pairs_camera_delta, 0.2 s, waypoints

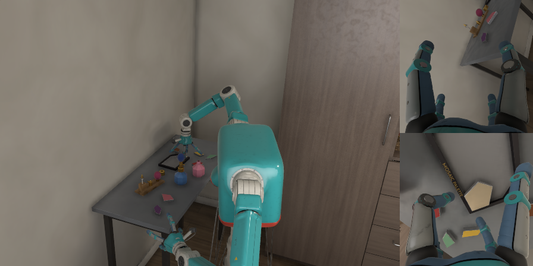R -85 123 2255, -2 90 43, 12 -42 90, 56, tips 0 -35 123, 92 0 112, 0 34 123, -93 0 111. L -145 407 1573, -50 -30 81, 83 8 54, 126, tips 0 73 123, 73 0 123, 0 -73 123, -73 0 123. Base. Camera 1098, 2 -91 -41

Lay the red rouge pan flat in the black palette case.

R: position x=+31 y=+13 z=-19 rotation rx=-0.4 ry=-12.3 rz=-5.7 grip=-7 thumb thumb_x=+0 thumb_y=+4 thumb_z=-1 index index_x=+3 index_y=+0 index_z=-3 middle middle_x=+0 middle_y=-5 middle_z=-1 ring ring_x=-2 ring_y=+0 ring_z=-2
